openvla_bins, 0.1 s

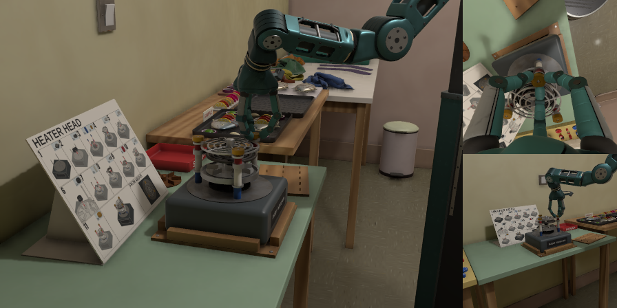R 53 -50 1205, 0 95 30, 36 28 -89, 21, tips 0 -21 153, 15 9 152, -15 9 152. Base. Camera 517, 1 -95 -30

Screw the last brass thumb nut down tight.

128 125 127 128 128 128 39 128 126 128 129 129 128 127 129 128 128 128 128
